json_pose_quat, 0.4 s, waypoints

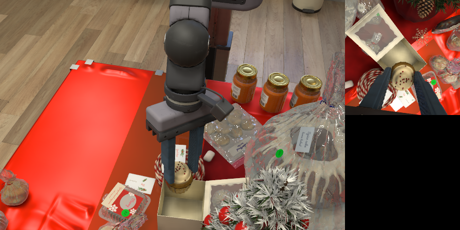R 630 59 157, 18 3 -98, 71 -70 11, 46. Camera 1013 122 726, -67 -14 -72, -22 98 1
{"arm": {"position": [0.630, 0.059, 0.157], "rotation": [0.020, 0.918, 0.386, 0.089], "gripper": 0.046}}

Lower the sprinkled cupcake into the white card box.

{"arm": {"position": [0.633, 0.063, 0.157], "rotation": [0.020, 0.917, 0.387, 0.092]}}
